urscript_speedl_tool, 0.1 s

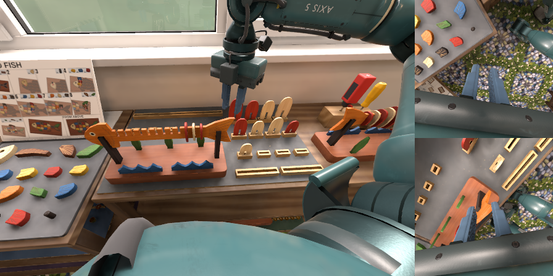R 64 221 341, 0 100 0, 80 0 -60, 26. L -411 183 80, -1 100 0, 73 1 -68, 17. Base. Head -24 45. Camera 1173, 0 71 71, 100 0 0

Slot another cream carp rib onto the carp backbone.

speedl(in_tool([0.072, 0.080, 0.038, 0.03, -0.01, 0.66]), a=5) # right
rq_move(194) # right
speedl(in_tool([0.000, 0.000, 0.000, 0.00, 0.00, 0.00]), a=5) # left
rq_move(216) # left
set_base([0.000, 0.000, 0.00])
set_head([0.00, 0.00])
